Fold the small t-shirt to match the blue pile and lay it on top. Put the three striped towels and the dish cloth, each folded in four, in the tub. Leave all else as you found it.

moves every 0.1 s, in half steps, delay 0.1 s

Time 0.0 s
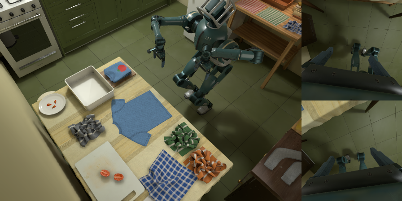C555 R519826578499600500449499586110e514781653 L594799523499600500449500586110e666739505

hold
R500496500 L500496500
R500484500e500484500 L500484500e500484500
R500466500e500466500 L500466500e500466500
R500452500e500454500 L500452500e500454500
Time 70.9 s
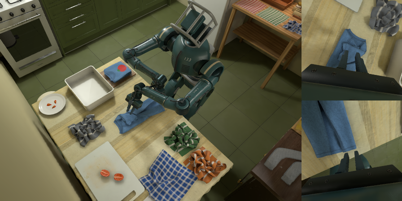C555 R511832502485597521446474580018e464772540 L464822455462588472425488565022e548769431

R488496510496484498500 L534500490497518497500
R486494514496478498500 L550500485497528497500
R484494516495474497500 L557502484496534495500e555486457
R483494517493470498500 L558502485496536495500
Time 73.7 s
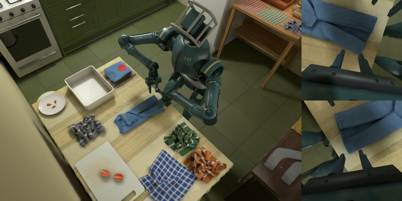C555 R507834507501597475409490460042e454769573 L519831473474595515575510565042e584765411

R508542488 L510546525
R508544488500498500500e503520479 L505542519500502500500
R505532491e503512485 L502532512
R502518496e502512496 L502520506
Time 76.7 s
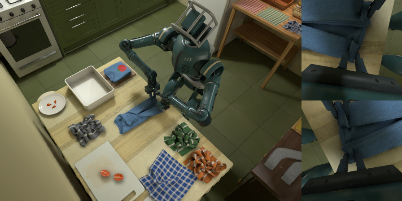C555 R507851503505596472414490451021e456778572 L520850479478596516584510553021e578774414

R497510500500500500494 L500512500502500499495
hold
R501510502502500499497 L504512502502500499497
hold
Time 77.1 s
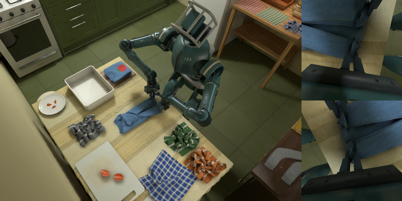C555 R506851502504596472414489451011e456778572 L519850478477596516584511554011e578774414

R501510502502500499497 L505512503502500496497
hold
hold
hold
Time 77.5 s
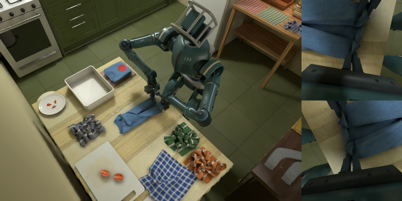C555 R506851502504596472414489451007e456778572 L519850478476596516584512553006e578774414

R500496500502500499497 L503496500502498496497
R497478500 L500480500502498496504
R493456495 L491458495
R492442494 L486444493
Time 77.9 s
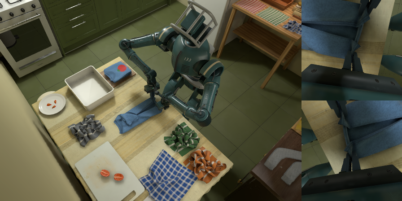C555 R505848502505596472414490451005e455777572 L519847478478596516583510554005e578773414

R485440492 L483440488
R479442487502500499504 L479442487e499458496
R476444484502498499500e497454500 L475446482502500499500
R473446481502498499500e499458498 L472448482
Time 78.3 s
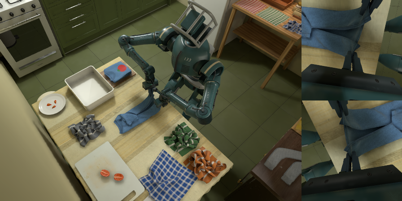C555 R502835500505596473414491450005e454769573 L515834476478596516584510554005e578766413

R468448477 L468448480502500499500
R465456477502500499500 L465454477
R461460475502498499500 L460458474502500499500
R459462472502498499500 L459464472
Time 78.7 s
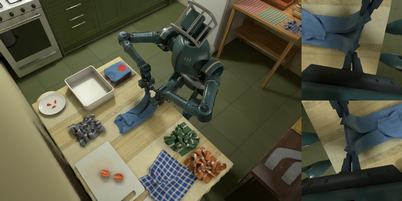C555 R495825495506596474414492450005e454762574 L508823471479596517584508554005e577760413

R454470470500498497500 L456470469500500497500
R452476467 L452476467500500497500
R452482467502500499500 L449482467
R451484466502500499500 L451486466502500499500
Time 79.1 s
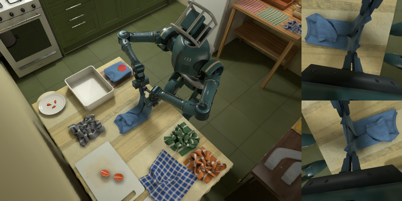C555 R485818489508596474415493449005e454759573 L498817465481596518584506554005e573757415

R449492464502498499500e502494480 L449494464503498497500
R448502465500498497500 L448502465
R449510464500498497500 L449510467502500499500
R452518467502498499500 L452518467
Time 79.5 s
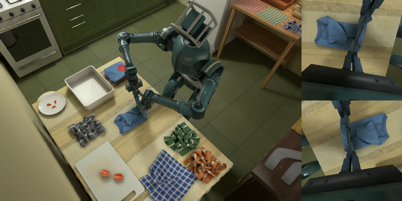C555 R474817481510596476415496447005e454758569 L487816457482596520584504555005e567758417

R452524467502498499500 L452524467500500497500e463510521
R453528469 L453528469
R454534470500500497500 L454532470
R459538472 L460538471502500499500
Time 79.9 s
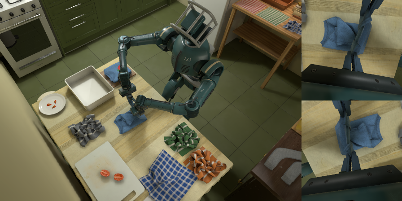C555 R464822475512597477416497446005e455762563 L477821451484597520584502554005e560761421

R461542472502498499500 L461542472
R464544475 L464544475
R465548477e511522470 L465548477500500500500
R469548479500500500500e513522471 L469548479
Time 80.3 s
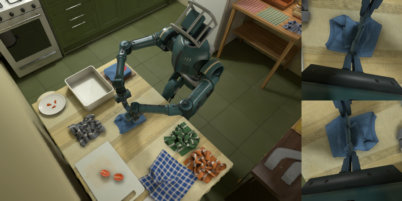C555 R456832469513597478416499446005e457768556 L469830445485597521584501554005e553767427

R475546482e513524471 L476546484
R480542485e511520473 L481540487499500498500
R488532492500500500500e508516485 L487530490
R492522496 L491522495
